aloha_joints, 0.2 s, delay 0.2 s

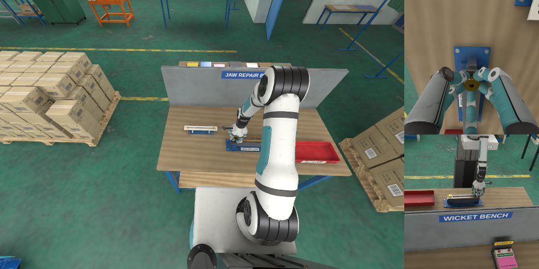R joints 4 46 107 0 27 49, 561 -30 97, 0 0 -100, 61 -79 0, 23, tips 0 -19 146, 18 -7 146, 11 15 146, -13 16 146, -18 -6 146. Torso joints 869. Base. Camera 15 189 944, 56 1 -83, 3 -100 0
[0.064, 0.806, 1.866, 0.003, 0.468, 0.852, 0.14, 0.000, -0.019, 0.146, 0.018, -0.007, 0.146, 0.011, 0.015, 0.146, -0.013, 0.016, 0.146, -0.018, -0.006, 0.146, 0.869, 0.000, 0.000, 0.000]

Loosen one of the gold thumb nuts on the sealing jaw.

[0.064, 0.804, 1.865, 0.002, 0.473, -0.007, 0.05, 0.000, -0.004, 0.138, -0.001, 0.000, 0.134, -0.002, -0.003, 0.132, 0.002, -0.003, 0.133, 0.003, 0.002, 0.133, 0.869, 0.000, 0.000, 0.000]
